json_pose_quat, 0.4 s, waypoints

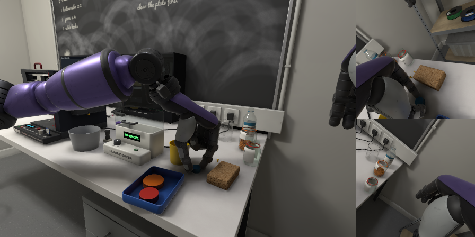R 806 -434 943, 0 0 -100, 100 0 0, 168, tips 26 -18 216, 37 182 218, 7 183 219, -22 184 213, -49 181 180. L 760 -80 768, 0 0 -100, -81 59 0, 8, tips 27 -58 217, 28 -108 219, 11 -76 125, -17 -71 111, -37 -69 101. Camera 270 -289 1045, 84 48 -24, 51 -86 4
{"right": {"position": [0.806, -0.434, 0.943], "rotation": [0.000, -0.707, -0.707, 0.001], "gripper": 0.168, "thumb": [0.026, -0.018, 0.216], "index": [0.037, 0.182, 0.218], "middle": [0.007, 0.183, 0.219], "ring": [-0.022, 0.184, 0.213], "little": [-0.049, 0.181, 0.180]}, "left": {"position": [0.760, -0.080, 0.768], "rotation": [0.002, 0.453, -0.891, 0.000], "gripper": 0.008, "thumb": [0.027, -0.058, 0.217], "index": [0.028, -0.108, 0.219], "middle": [0.011, -0.076, 0.125], "ring": [-0.017, -0.071, 0.111], "little": [-0.037, -0.069, 0.101]}}

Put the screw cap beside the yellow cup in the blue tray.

{"left": {"position": [0.756, -0.079, 0.794], "rotation": [0.002, 0.473, -0.881, 0.001], "gripper": 0.000, "thumb": [0.028, -0.069, 0.215], "index": [0.028, -0.097, 0.216], "middle": [0.012, -0.076, 0.116], "ring": [-0.018, -0.072, 0.103], "little": [-0.036, -0.071, 0.094]}}
